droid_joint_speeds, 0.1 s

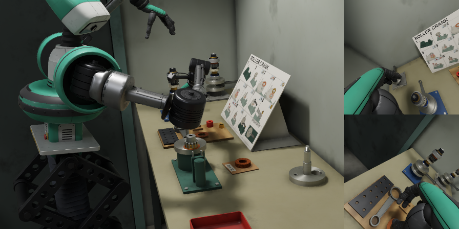R joints 75 37 -70 104 90 -66 -28, 453 3 120, 0 0 -100, 4 100 0, 30, tips 15 24 124, 24 70 126, 6 70 126, -10 40 66, -21 39 59. L joints 106 71 -59 111 82 -95 38, 480 294 384, 0 -1 -100, -100 1 0, 96, tips 15 12 123, 21 -106 124, 4 -106 125, -13 -107 122, -28 -104 102. Torso joints 223. Base. Camera -193 -1471 660, 35 88 -32, 92 -39 -8

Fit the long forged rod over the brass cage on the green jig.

[-0.01, -0.27, 0.01, -0.38, 0.31, -0.29, -0.83, 0.68, 0.000, 0.000, 0.000, 0.000, 0.000, 0.000, 0.000, 0.000, 0.000, 0.000, 0.000, 0.000, 0.000, 0.000, 0.000, 0.00, 0.00, 0.00, 0.00, 0.00, 0.00, 0.00, 0.00, 0.000, 0.000, 0.000, 0.000, 0.000, 0.000, 0.000, 0.000, 0.000, 0.000, 0.000, 0.000, 0.000, 0.000, 0.000, 0.000, 0.000, 0.000, 0.00]
